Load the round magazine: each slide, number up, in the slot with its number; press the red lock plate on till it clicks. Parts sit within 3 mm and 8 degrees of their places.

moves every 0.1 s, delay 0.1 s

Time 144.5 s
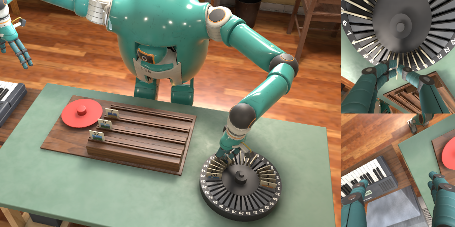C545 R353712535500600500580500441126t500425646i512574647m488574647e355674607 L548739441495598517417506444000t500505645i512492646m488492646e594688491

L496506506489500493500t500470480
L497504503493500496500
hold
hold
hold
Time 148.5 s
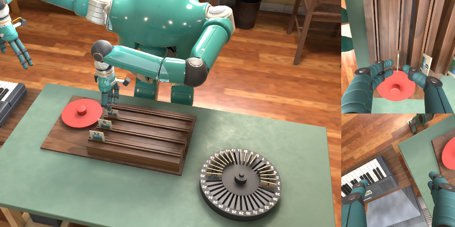C545 R353712535500600500580500441126t500425646i512574647m488574647e355674607 L447733494501600499478499403019t500519646i512482646m488482647e519686481

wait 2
L500508500499501500500t500495500i500504501m500505500
L501515501
L501517501t500495500i500504500m500505500
L500513500t500495500i500506500m500505500
L500507500t500495500i500506500m500505500
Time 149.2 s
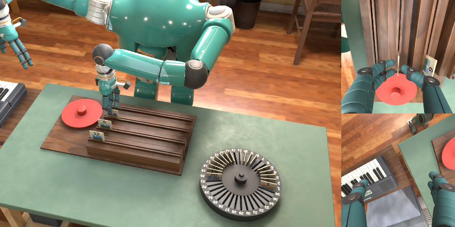C545 R353712536500600500580500441126t500425646i512574647m488574647e355674607 L447738495501600498477499403011t500514646i512485647m488487647e520688481

L500502500t500495500m500505500
Lt500495500i500506500m500506500
L500499500t500497500i500504500m500503500
L501490499t500488494i500510496m500509496
L505480497500499500500t500476485i500518490m500518490
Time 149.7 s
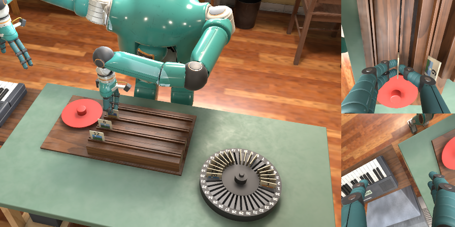C545 R353712536500600500580500440126t500425646i512574647m488574647e355674607 L447740495500600499477499403000t500509646i512491648m488492648e520689481

L520476491501495501500t500468477i500525484m500525484
L537479484501492502500t500470479i500524485m500524485
L552485478501489503500t500470479i500526485m500526485
L559492475502487503500t500471480
L563496473502486503500
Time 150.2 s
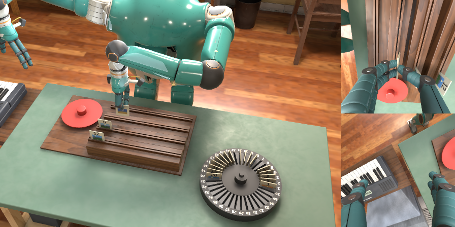C545 R353712536500600500580500441126t500425646i512574647m488574647e355674607 L462730489497600499487499401000t500506644i512493646m488493646e535685477

L563499473501486503500
L563500473501486502500
L563500473501486502500
L564500473501486503500
L563500473501486503500
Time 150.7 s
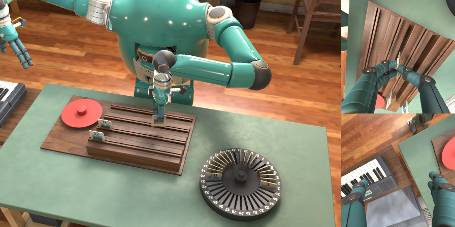C545 R353712536500600500580500441126t500425646i512574647m488574647e355674607 L496729474491600500514501401000t500506644i512493646m488493646e573687480

L563500473500486503500e554492531
L563500474500486503500
L564500474500486503500
L564500473499486503500
L563500473499486502500
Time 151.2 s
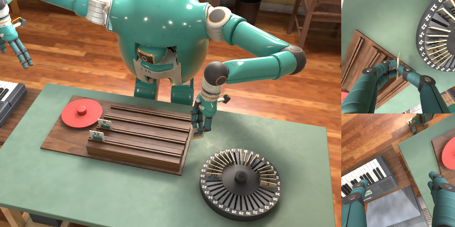C545 R353712536500600500580500441126t500425646i512574647m488574647e355674607 L533729459484599497541504409000t500506644i512493646m488493646e606683502

L563500474499486502500
L563500474499486503500
L561500475498486503500
L553501478498488502500
L541501483499491501500
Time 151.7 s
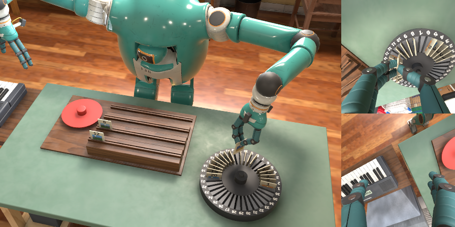C545 R353712536500600500580500441126t500425646i512574647m488574647e355674607 L563728446480598491561505421000t500506644i512493646m488493646e615680513

L525502489499494501500
L513504494
L505503498
L501501500500499499500
L500500500
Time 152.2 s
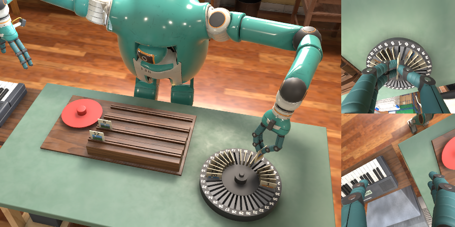C545 R353712536500600500580500440126t500425646i512574647m488574647e355674607 L576730441479597488568506427000t500506644i512493646m488493646e617679516

hold
hold
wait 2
L499502502501501501500
L499504503501502501500
L500510502
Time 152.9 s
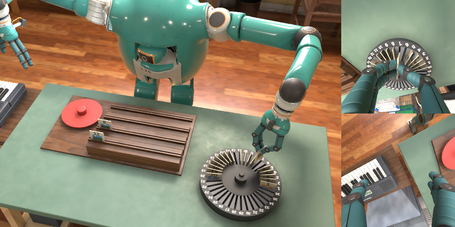C545 R353712536500600500580500441126t500425646i512574647m488574647e355674607 L576730441479597489568506427000t500506644i512493646m488493646e617679516

L501515501
L500516501
L500513501
Re500500500 L501509501501500499500e499499499
L501507501502500498500
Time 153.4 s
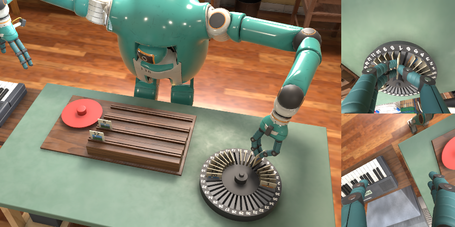C545 R353712535500600500580500441126t500425646i512574647m488574647e355674607 L576737442479597489567506426000t500506644i512493646m488493646e617681517

L499506499505500495500
L496508496508500492500
L494508495510500490500
L494507495509500490500
L497504497505500493500
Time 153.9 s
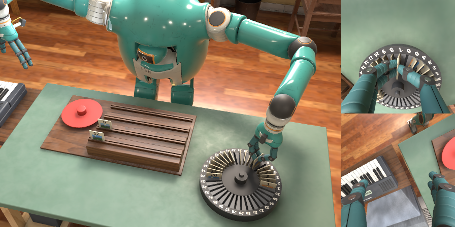C545 R353712535500600501580500440126t500425646i512574647m488574647e355674607 L575741441491600502568507427000t500506644i512493646m488493646e612684509

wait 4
Lt500478487i500520490m500520490
Lt500492496i500507497m500507497
Lt500501500i500499500m500499500
Lt500502500i500498500m500498500
Lt500503500i500497500m500497500
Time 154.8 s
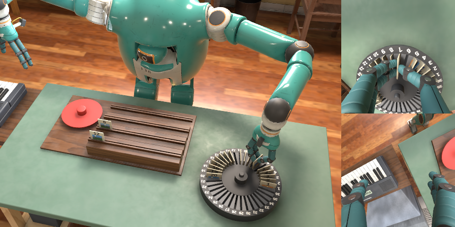C545 R353712536500600500580500441126t500425646i512574647m488574647e355674607 L574742440495600504569506427001t500508645i512491647m488491647e609686505

Lt500503500i500496500m500496500
Lt500509500i500492500m500492500
Lm500493500
Li500495500m500493501
L499500500t500503501
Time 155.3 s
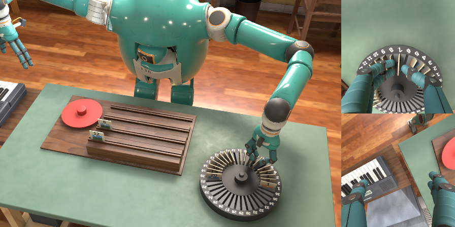C545 R353712536500600500580500441126t500425646i512574647m488574647e355674607 L574741440495600504569506427015t500517645i512484646m488484646e609686505

L499498500m500498500
L499490500
L495481501500501500500m500501500
L480475505500504500500
L462475511500508500500
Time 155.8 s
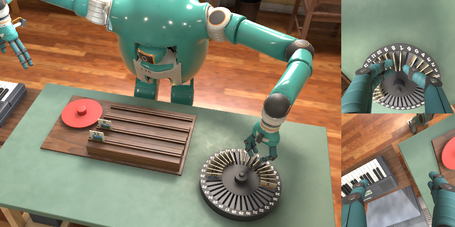C545 R353712536500600500580500441126t500425646i512574647m488574647e355674607 L573736441496600504568506427019t500519646i512483647m488482647e609684505

L448481515500511500500
L441488516500513500500
L439493517500514500500
L439496517500513499500
L438498517499513500500
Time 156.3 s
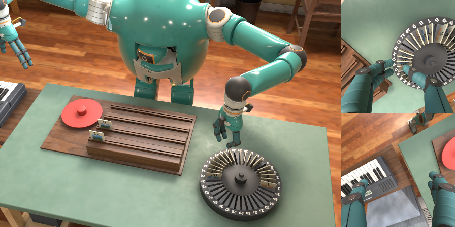C545 R353712535500600501580500441126t500425646i512574647m488574647e355674607 L544728449498600504550505414019t500519646i512483647m488483647e601684497

L438499518499513500500e467502477
L438500518499514500500
L438500518500514500500
L438500518500513500500e453499479
L438499518499513500500e453490483
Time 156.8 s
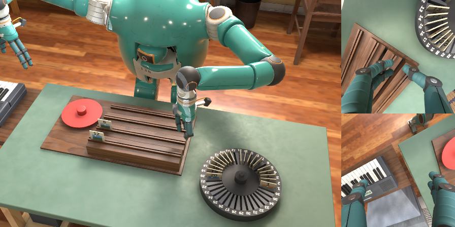C545 R353712535500600501580500441126t500425646i512574647m488574647e355674607 L507728459500600503525503403019t500519646i512483647m488483647e576686481

L438500518499513501500e450491486
L439500518499513501500
L438500518499513501500
L439500518499513500500
L439499517499514500500
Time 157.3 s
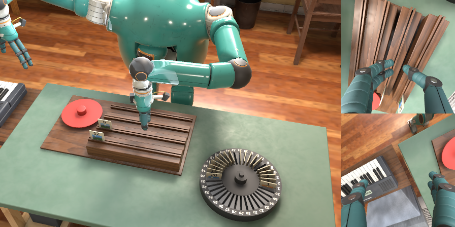C545 R353712535500600501580500441126t500425646i512574647m488574647e355674607 L477728468500600501503501400019t500519646i512483647m488483647e553683476

L440500517499513501500
L443500517498512501500
L449501515498511501500
L462502511499509501500
L477503507500505501500
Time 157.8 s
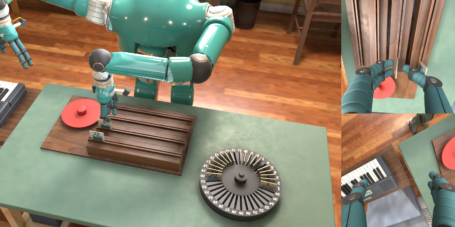C545 R353712536500600501580500441126t500425646i512574647m488574647e355674607 L447728476501600500480500402019t500519646i512483647m488483647e522681480

L490502503
hold
L500500500499500500500
hold
hold
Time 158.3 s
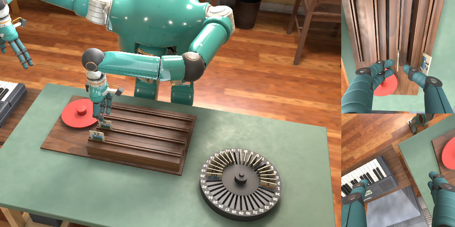C545 R353712535500600500580500441126t500425646i512574647m488574647e355674607 L443729477500600499477499403019t500519646i512483647m488483647e517681482

L501508500t500494500i500505500m500506500
L502516500
L502518500t500494500i500505500m500506500
L501514500t500494500i500505500m500506500
L500508500499501500500t500494500i500505500m500506500
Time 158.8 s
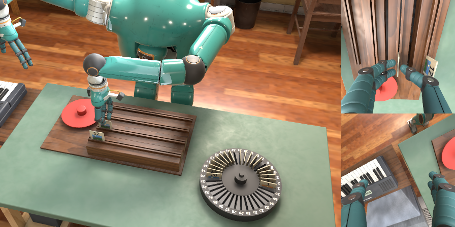C545 R353712535500600500580500441126t500425646i512574647m488574647e355674607 L444735477500600499477499403008t500513646i512487647m488488647e517684482

Lt500494500i500505500m500506500
L500500500500500500500t500495500i500505500m500505500
L500499500t500498499i500503500m500502499
L500492500t500486493i500510495m500512494
L502485499t500475484i500519489m500521488
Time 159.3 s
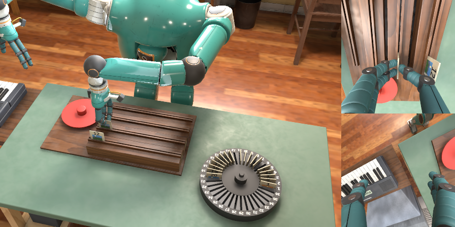C545 R353712535500600500580500441126t500425646i512574647m488574647e355674607 L443735477500600499477499403000t500508646i512492647m488492647e517684482

L513484495500498501500t500467477i500525485m500527484
L527488492501495501500
L543492487502492502500
L555495483502490502500
L561499482501490502500
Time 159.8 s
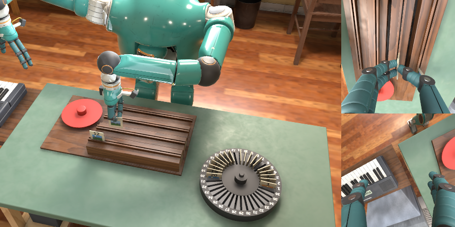C545 R353712536500600500580500441126t500425646i512574647m488574647e355674607 L457729473498600499485499401000t500506645i512493646m488493647e529682478

L562500482501490503500
L562500481502489503500
L561500481502489503500
L561500482501489502500
L562500482501489502500
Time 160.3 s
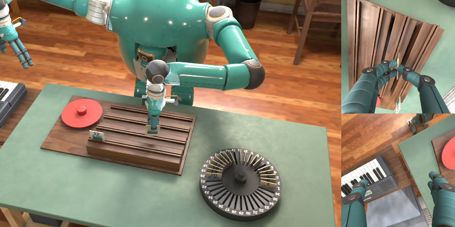C545 R353712535500600500580500441126t500425646i512574647m488574647e355674607 L494729462491600500508501400000t500506645i512493646m488493647e570685479

L562500482501489503500
L562500482501489503500
L562500482501490503500
L562501481501490502500
L562501481500489502500
